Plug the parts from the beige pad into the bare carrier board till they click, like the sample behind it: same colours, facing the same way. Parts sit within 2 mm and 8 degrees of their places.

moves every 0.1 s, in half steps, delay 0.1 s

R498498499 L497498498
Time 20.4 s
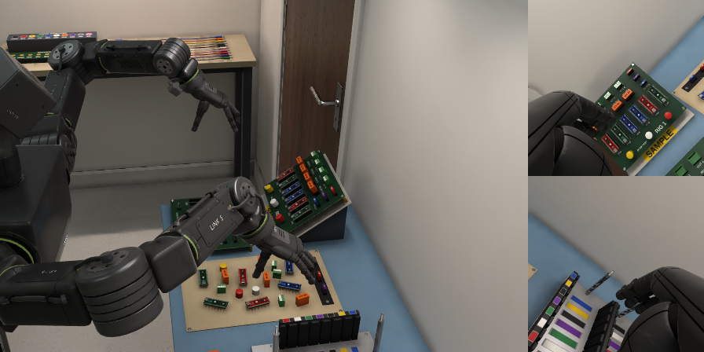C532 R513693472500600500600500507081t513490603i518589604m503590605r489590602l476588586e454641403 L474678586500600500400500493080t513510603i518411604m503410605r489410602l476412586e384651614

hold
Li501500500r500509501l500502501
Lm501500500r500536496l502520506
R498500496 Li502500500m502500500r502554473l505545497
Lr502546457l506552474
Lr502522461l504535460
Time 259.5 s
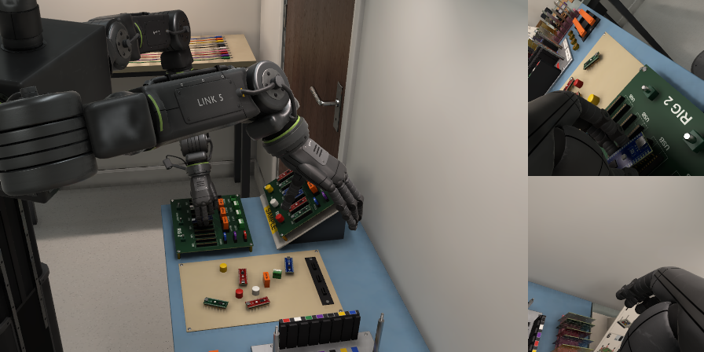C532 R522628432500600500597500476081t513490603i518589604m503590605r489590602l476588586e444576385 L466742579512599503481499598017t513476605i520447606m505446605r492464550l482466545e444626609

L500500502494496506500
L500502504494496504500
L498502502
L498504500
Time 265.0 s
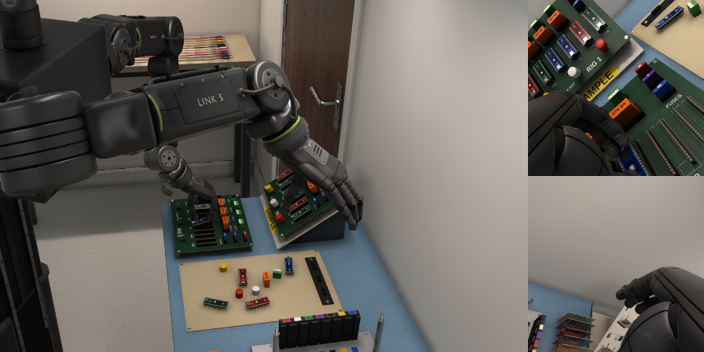C532 R522628432500600500597500476081t513490603i518589604m503590605r489590602l476588586e444576385 L466740579500600500402500481019t513478604i520445605m505446605r492466555l482468550e440630609

L496512498t500497500
L496512498t500497500
L498514498t501493498i499503499m500504498
L498516500t503477491i498512496m499512495r500500498l500500498e490516497
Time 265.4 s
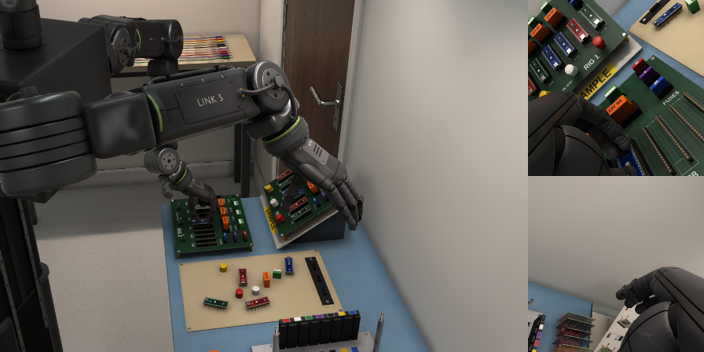C532 R522628432500600500597500476081t513490603i518589604m503590605r489590602l476588586e444576385 L466742579500600501402500481013t513474604i520448605m505448604r492466555l482468550e440631609

L498518500t505465481i497518492m499518491l501500498
L496520502t504472484i498516493m499514493r500500497
Lt499514506i502493503m501490505r500500502l500500501
L494514502i503491504r500500502
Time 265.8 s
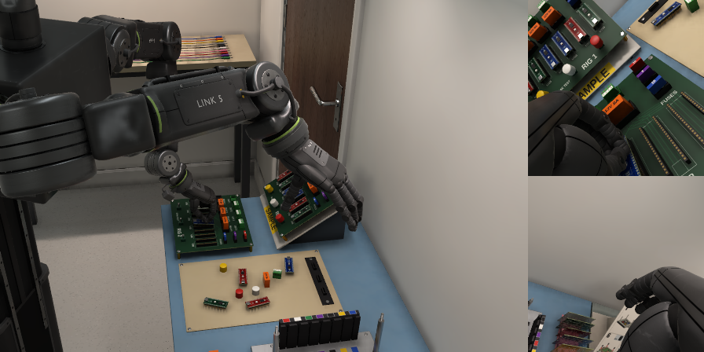C532 R522628431500600500597500476081t513490603i518589604m503590605r489590602l476588586e444576385 L467743579501600501402501481000t514459598i519455602m506459600r492466553l483468548e439633608

L494506500i502490504m500489505
L496504500498500502500t498513505i502489504m500491504
Lt498512503i502490503m500492503
Lt498513503i502490503m500492503
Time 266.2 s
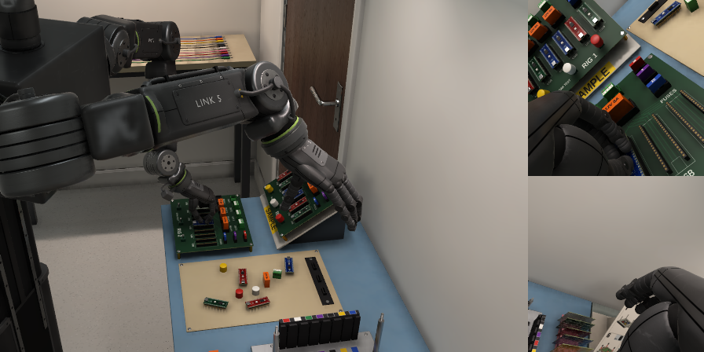C532 R522628432500600500597500476081t513490603i518589604m503590605r489590602l476588586e445576385 L466742579500600500402500481004t514467603i520450605m505451604r492466555l482468550e439632609

Lt498513502m500492503
L498500500t498513502m500493503
Lt498512502i501493501m500494503
Lm500494503
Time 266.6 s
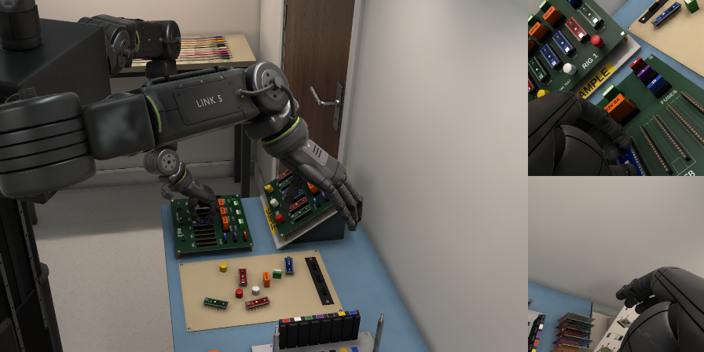C532 R522628432500600500597500476081t513490603i518589604m503590605r489590602l476588586e444576385 L466742579500600500402500481015t513473604i521444607m505448605r492466555l482468550e439632609

Li500498500
Li499500499m501494502
Li499505498
L494502502i499506498
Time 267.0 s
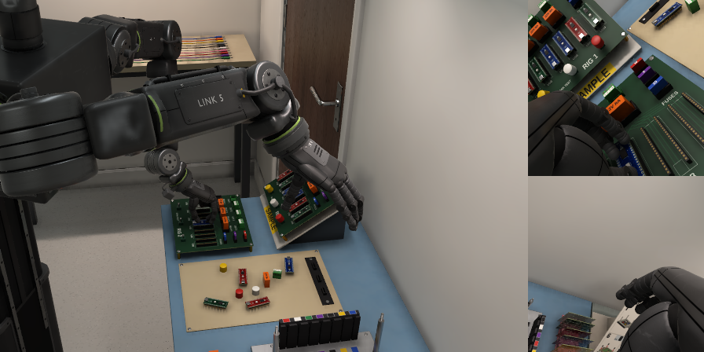C532 R522628432500600500597500476081t513490603i518589604m503590605r489590602l476588586e444576385 L466742579500600500402500481017t513475605i520443606m505448605r492466555l482468550e439632609

L494504504
L494504504t498507501
L494504504t498506501
Lm500495503
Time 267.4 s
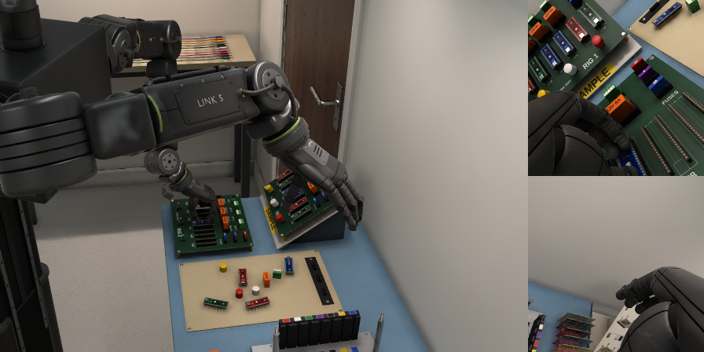C532 R522628432500600500597500476081t513490603i518589604m503590605r489590602l476588586e444576385 L466742579500600500402500481015t513475605i520447605m506447605r492466555l482468550e439632609

hold
hold
L494502504
Lt497506501
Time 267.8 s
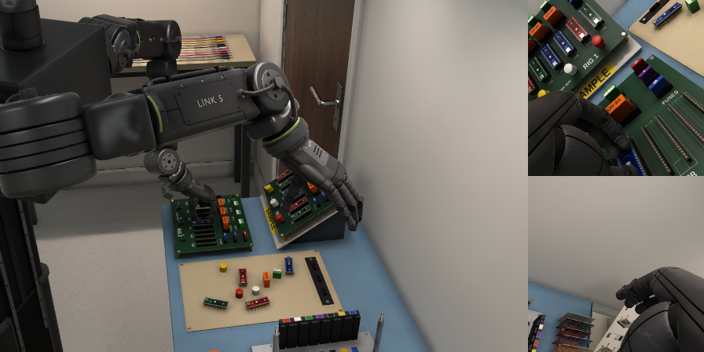C532 R522628432500600500597500476081t513490603i518589604m503590605r489590602l476588586e444576385 L466742579500600500402500481014t513474605i520448605m506447606r492466555l482468550e439632609

L494500504
Lm500496502
L496498502
Lm500497501
Lt497505501m499498501
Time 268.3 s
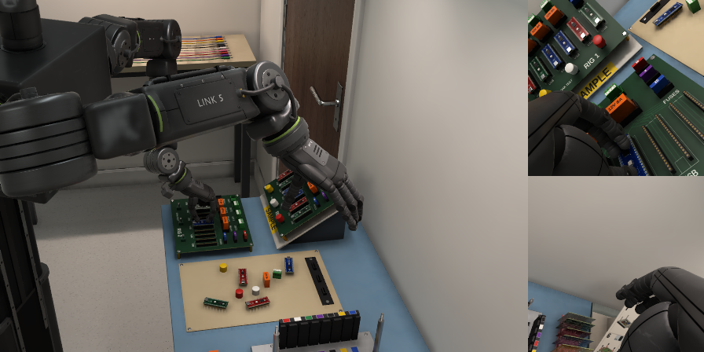C532 R522628432500600500597500476081t513490603i518589604m503590605r489590602l476588586e444576385 L466742580500600500402500481015t512475605i520448605m506446607r492466555l482468550e439631609

hold
Lt498504501m500499501
Lm500499500
Lm500500499
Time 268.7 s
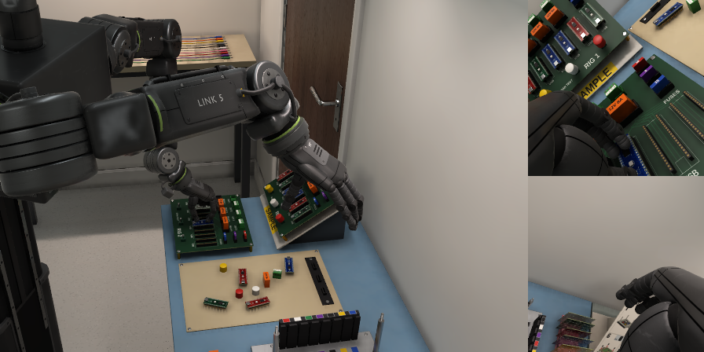C532 R522628432500600500597500476081t513490603i518589604m503590605r489590602l476588586e444576385 L466741580500600500402500481016t512475605i520448605m505446607r492466555l482468550e439631609

Lt499503500
L496504500t499502500m500501500
L496508500m500502500
L496512502
L496516502t500502500m500502500
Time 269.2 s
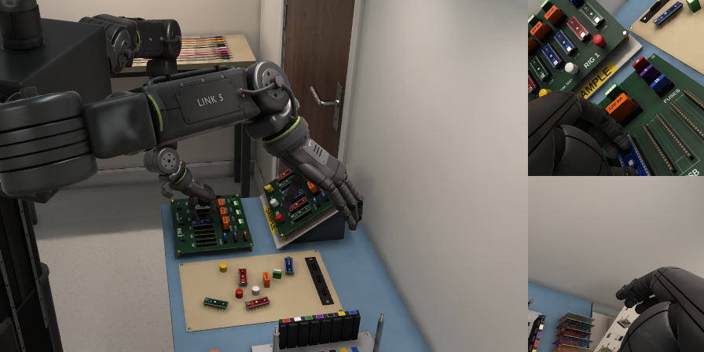C532 R522628432500600500597500476081t513490603i518589604m503590605r489590602l476588586e444576385 L466742580500600500402500481015t512475605i520448605m505447605r492466555l482468550e439631609

L494520502
L496522502t501502500i500500501
L496522502
L496522502
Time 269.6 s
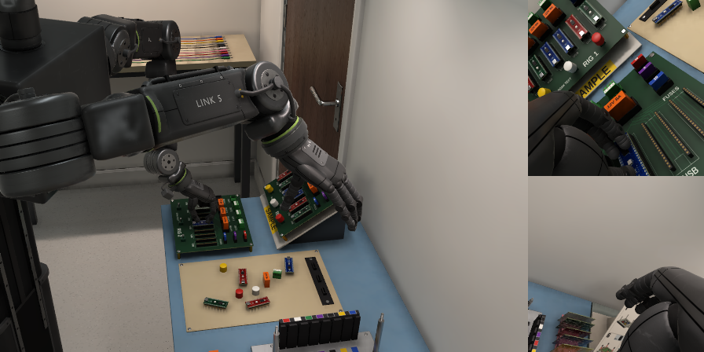C532 R522628431500600500597500476081t513490603i518589604m503590605r489590602l476588586e444576385 L466743580500600500402500481013t511474604i520448605m505448605r492466555l482468550e439632609

hold
Lt502502501m501501500
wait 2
L496516502
L496508500t503502501
L496502500
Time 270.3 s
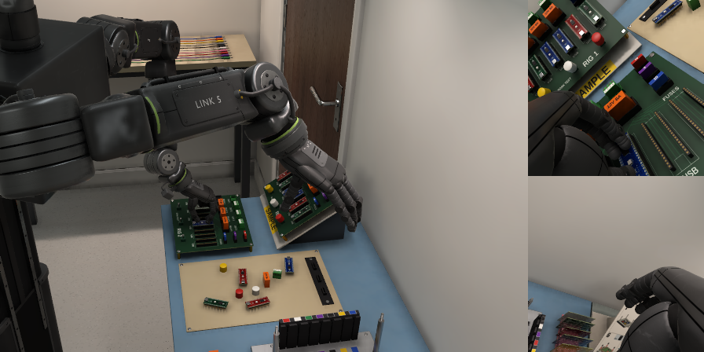C532 R522628431500600500597500476081t513490603i518589604m503590605r489590602l476588586e445576385 L466743580500600500402500481013t511473604i520448605m506448605r492466555l482468550e439632609

L496498500m499500500
L496496498m499499500
hold
Lt502502501i500500499
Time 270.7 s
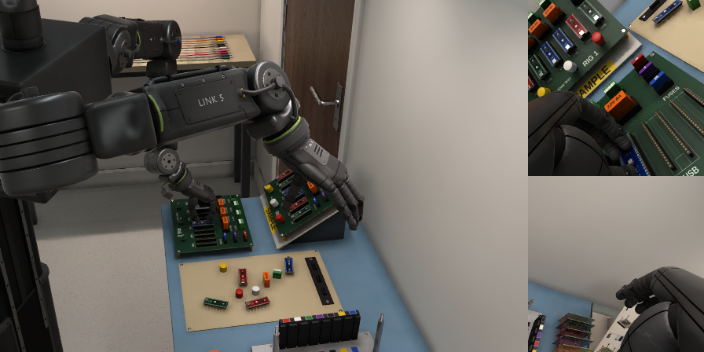C532 R522628432500600500597500476081t513490603i518589604m503590605r489590602l476588586e444576385 L466742580500600500402500481013t513473604i520448606m505448605r492466555l482468550e439632609

hold
hold
L498500500
L502488496500502500500t500509501i500494501m500495500
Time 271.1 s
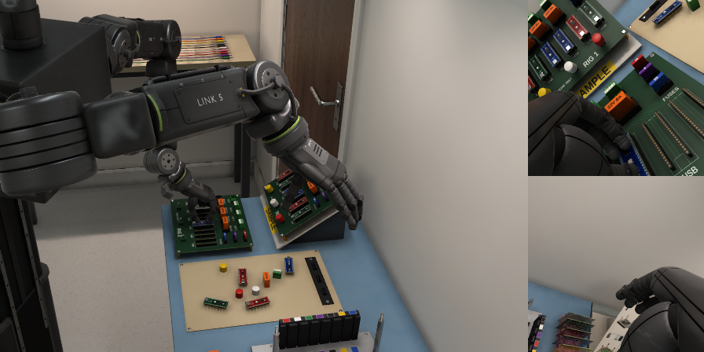C532 R522628432500600500597500476081t513490603i518589604m503590605r489590602l476588586e444576385 L466742580500600500402500481013t514473605i520448605m505448605r492466555l482468550e439632609

L511468489500504500500t500513500i500492501m500492500
L532454470500524500500t499514500
L561458443500556498500t499507499i500496500
L586470421500586498500t499499499
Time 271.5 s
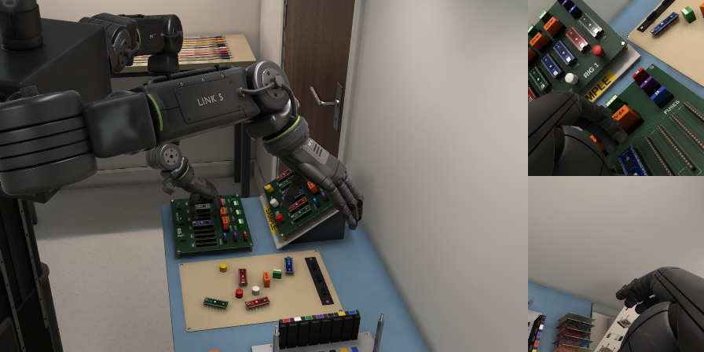C532 R522628432500600500597500476081t513490603i518589604m503590605r489590602l476588586e444576385 L470737576500600500400500493033t514486605i520440606m505440605r492466555l482468550e441627610

L603484406500606500500
L603492406500610500500t499496500
L593494415500600500500
L580496424498588498500
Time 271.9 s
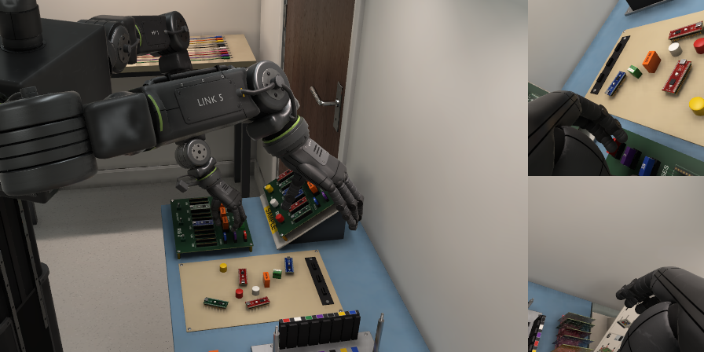C532 R522628432500600500597500476081t513490603i518589604m503590605r489590602l476588586e444576385 L486736562499600501412499547030t513482605i520440605m505440605r492466555l482468550e445629608

L574496430498578498500
L570496432496572498500
L570496438498570498500
L567496442500568498500
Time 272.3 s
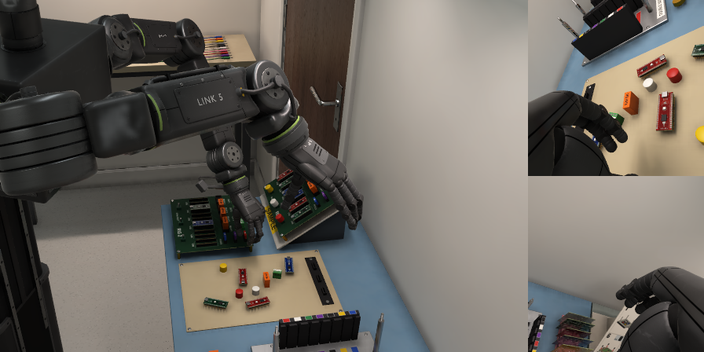C532 R522628432500600500597500476081t513490603i518589604m503590605r489590602l476588586e444576385 L497736551499600499439500579029t513482605i520440605m505440605r492466555l482468550e456632603

L573500442500576498500e594512435
L580510434502592498500e584540420
L571522440502602500500e573564408
L555536451504598500500
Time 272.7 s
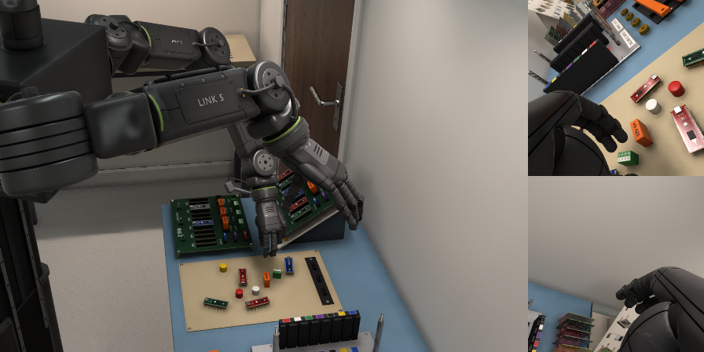C532 R522628432500600500597500476081t513490603i518589604m503590605r489590602l476588586e444576385 L509737542501600499475501597029t513482605i520439605m505440605r492466555l482468550e467633595

L532534470502576500500
L513522483502546500500
L502508492500522500500
hold
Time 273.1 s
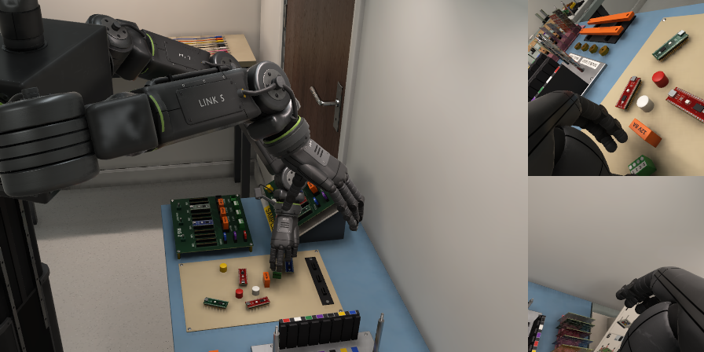C532 R522628432500600500597500476081t513490603i518589604m503590605r489590602l476588586e444576385 L514742537500600500516500599029t512482605i520439605m505440605r492466555l482468550e476643581

hold
hold
L500514498t500497500i500503500m500503500
L502530498502498500500t500495500i500506500m500505500
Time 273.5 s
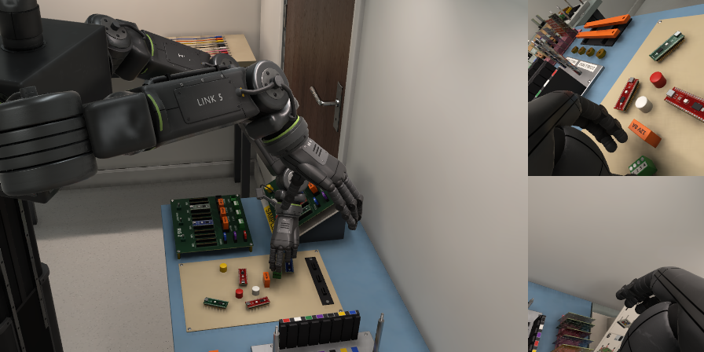C532 R522628432500600500597500476081t513490603i518589604m503590605r489590602l476588586e444576385 L514742537500600500517500599029t513481605i520440605m505440605r492466555l482468550e476644580

L500538498t500495500m500505500
L498536498t500495500i500506500m500505500
L498524498t500495500i500506500m500505500
L496516500t500496500i500506500m500505500
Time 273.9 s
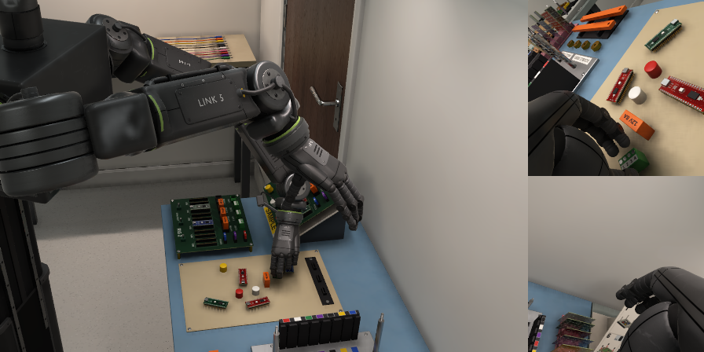C532 R522628432500600500597500476081t513490603i518589604m503590605r489590602l476588586e444576385 L515748537500600500516500599016t513475605i520447606m505446605r492466555l482468550e476649576

Lt500495500i500506500m500505500
L498502500t500495500i500506500m500505500
Lt500500499i500501500m500505500
Lt500495498i499503498m500502498
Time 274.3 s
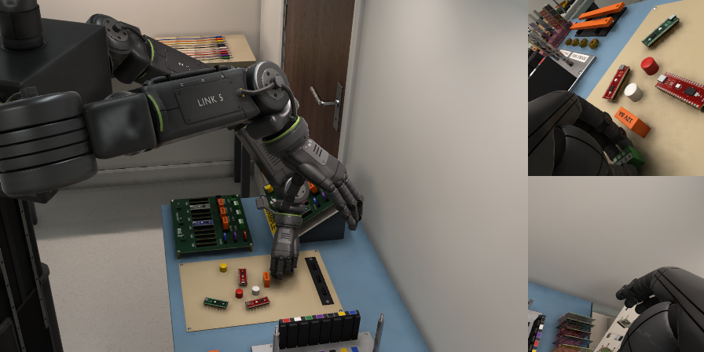C532 R522628432500600500597500476081t513490603i518589604m503590605r489590602l476588586e444576385 L515749536500600500516500599009t513473605i521451606m505451606r492466555l482468550e476649575

R498500500 Lt501492497i499504498m500502498r500500498l501499498
hold
Lr500500497
Li499504499m500503499l500500498
